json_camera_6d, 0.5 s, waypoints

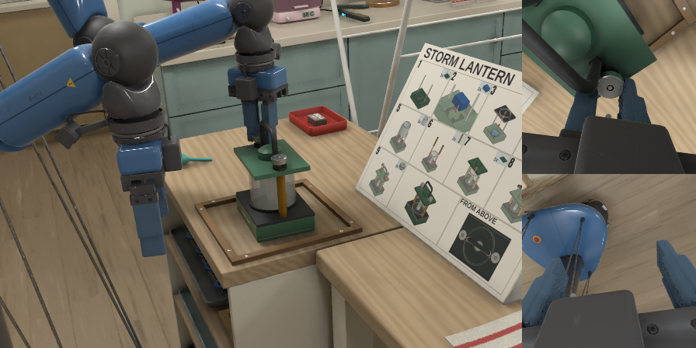R -136 67 817, 9 91 40, 10 39 -92, 94. L 2 -71 1145, 8 91 40, -84 -16 52, 25. Base. Camera 539, -8 -91 -40
{"right": {"position": [-0.136, 0.067, 0.817], "rotation": [0.991, -0.123, 0.059, 0.102, 0.390, -0.915], "gripper": 0.094}, "left": {"position": [0.002, -0.071, 1.145], "rotation": [-0.536, 0.379, -0.754, -0.840, -0.157, 0.519], "gripper": 0.025}, "base": [0.000, 0.000, 0.000]}

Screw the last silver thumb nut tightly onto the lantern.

{"right": {"position": [-0.135, 0.067, 0.817], "rotation": [0.991, -0.122, 0.059, 0.102, 0.390, -0.915], "gripper": 0.094}, "left": {"position": [-0.005, -0.071, 1.146], "rotation": [0.292, 0.365, -0.884, -0.953, 0.187, -0.237], "gripper": 0.035}, "base": [0.000, 0.000, 0.000]}
